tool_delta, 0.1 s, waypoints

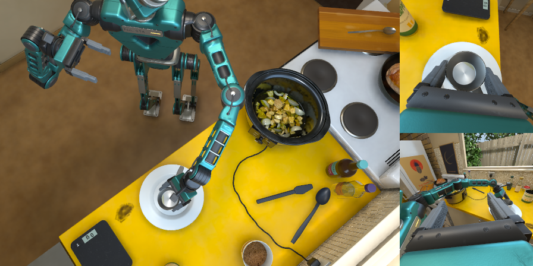R -299 837 417, 93 15 -33, -33 -5 -94, 94. L -96 1146 12, -55 75 -37, -55 0 83, 84. Camera 1258, 2 97 23, 100 -2 0

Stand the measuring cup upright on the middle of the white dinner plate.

R500499500500500500500 L484499526500500499490
